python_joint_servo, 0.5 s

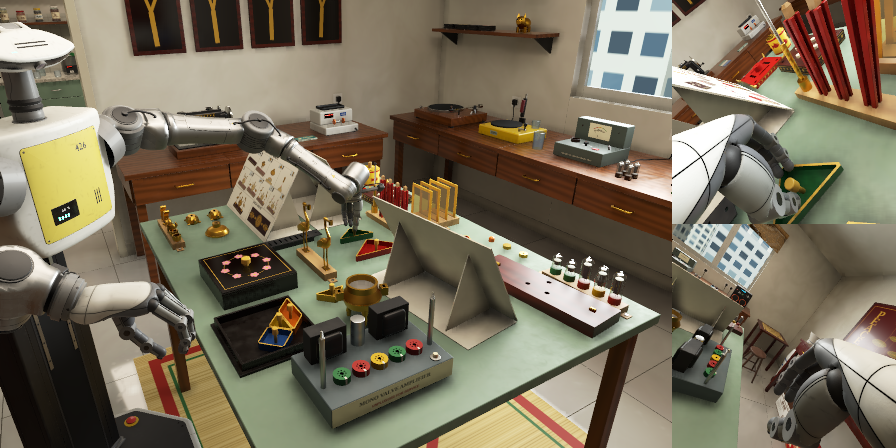R joints 24 97 -41 130 26 -20 66, 575 -347 311, 38 18 -91, 82 38 42, 27, tips 15 29 134, 25 72 136, 6 72 135, -11 73 131. L joints 59 64 -91 58 74 -75 129, 603 692 55, 3 -6 -100, 42 -90 7, 26, tips 15 -30 135, 25 -72 135, 7 -72 136, -11 -73 131. Torso joints 795. Base. Camera 993 -872 784, -26 87 -41, 96 27 -2
right.servo_j([0.419, 1.695, -0.719, 2.277, 0.455, -0.345, 1.150])
right.gripper.move(0.027)
right.move_thumb(0.015, 0.029, 0.134)
right.move_index(0.025, 0.072, 0.136)
right.move_middle(0.006, 0.072, 0.135)
right.move_ring(-0.011, 0.073, 0.131)
left.servo_j([1.023, 1.123, -1.580, 1.011, 1.289, -1.313, 2.258])
left.gripper.move(0.026)
left.move_thumb(0.015, -0.030, 0.135)
left.move_index(0.025, -0.072, 0.135)
left.move_middle(0.007, -0.072, 0.136)
left.move_ring(-0.011, -0.073, 0.131)
torso.move(0.795)
base.move(0.000, 0.000, 0.000)

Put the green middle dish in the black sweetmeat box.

left.servo_j([1.011, 1.099, -1.578, 0.976, 1.292, -1.302, 2.245])
left.gripper.move(0.024)
left.move_thumb(0.016, -0.033, 0.135)
left.move_index(0.025, -0.070, 0.135)
left.move_middle(0.007, -0.070, 0.136)
left.move_ring(-0.011, -0.071, 0.131)
